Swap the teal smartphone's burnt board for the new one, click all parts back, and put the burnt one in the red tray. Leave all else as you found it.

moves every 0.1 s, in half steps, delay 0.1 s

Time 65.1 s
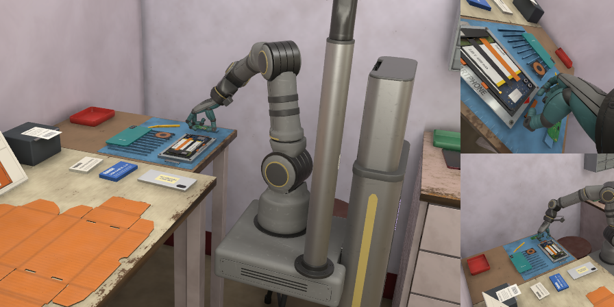C523 R482642622500600497402501520017t514519590i514559591m505537562e531568552

R487498452498450500500t500498500i500497500m500500501
R489498451498450500500t500501500
R487498452498450500500t500503501
R487498452500450500500
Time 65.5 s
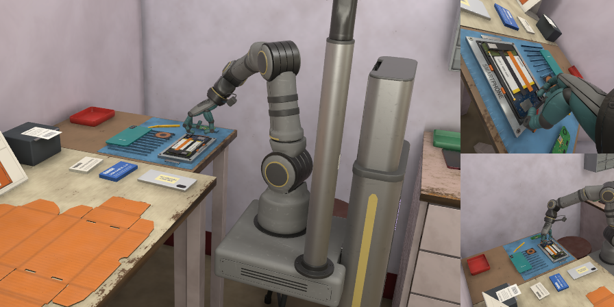C523 R480641614501600497400501494016t514518590i514557591m505537562e531568552

R487500452500450500500t500501500i500498500m500500499
R487500452498450500500t501502499i501496499m500500497
R487500452498450500500t500500499i500499500m500499500
R487500452498450500500t501501500i500501500m500500501
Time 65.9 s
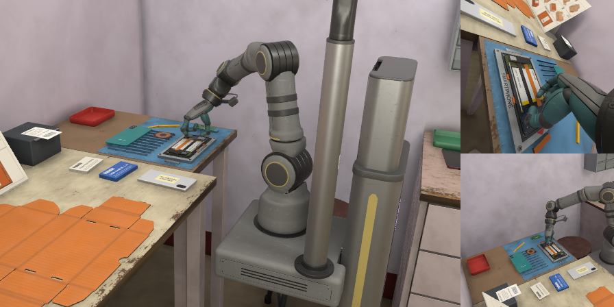C523 R478641607501600497405500468011t514521590i515554591m505537561e530568552

R489498451498450500500
R489498449498450500500
R489498451500450500500i500501500
R487500452500448500500
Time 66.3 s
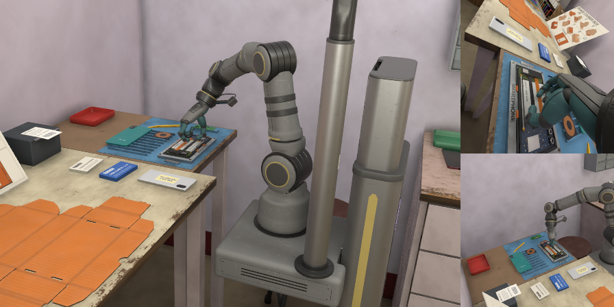C523 R477641599502600497417500444012t515522590i515556591m505537562e529568552

R487500452500448500500
R487500452498450500500
R487498452498450500500
R487498452498450500500
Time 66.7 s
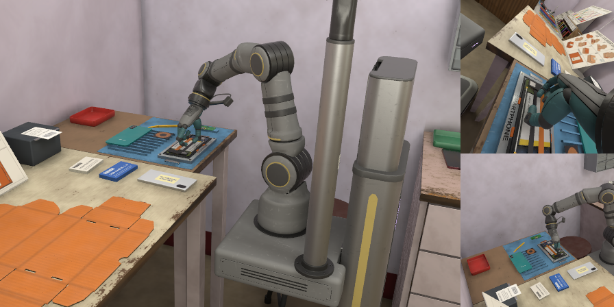C523 R475641591503600498436500423012t515522590i515557591m505537562e527569552

R487500452500450500500
R488506456500454500500
R491512461500462500500
R494516473498474500500
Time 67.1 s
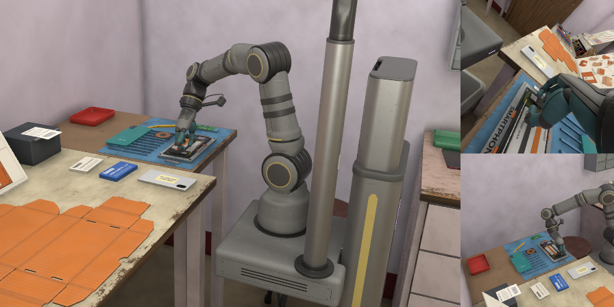C523 R473641584503600498458500409012t515522590i515557591m505537562e525569552

R497518486
R499514496
R498508500500498500500
hold
